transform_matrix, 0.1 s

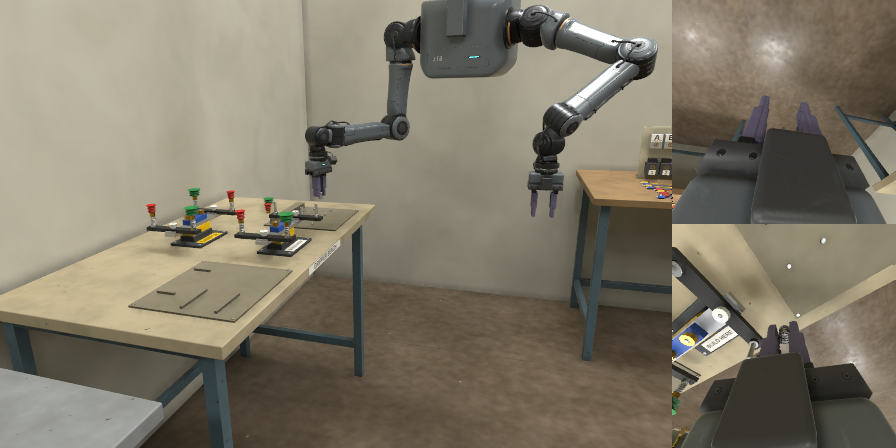R 403 -390 140, -1 0 -100, -99 13 0, 17. L 301 370 137, 0 0 -100, 30 -96 0, 41. Base. Camera 1864 683 544, -79 -54 -28, -56 83 -3
right matrix: -0.129 -0.992 -0.005 0.403 -0.992 0.129 -0.002 -0.390 0.003 0.005 -1.000 0.140; gripper: 0.017
left matrix: 0.955 0.296 0.004 0.301 0.296 -0.955 0.001 0.370 0.004 0.000 -1.000 0.137; gripper: 0.041
base: 0.000 0.000 0.000

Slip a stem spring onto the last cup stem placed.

right matrix: -0.129 -0.992 -0.001 0.444 -0.992 0.129 -0.001 -0.369 0.001 0.001 -1.000 0.150; gripper: 0.007
left matrix: 0.955 0.296 0.004 0.301 0.296 -0.955 0.001 0.371 0.004 0.000 -1.000 0.137
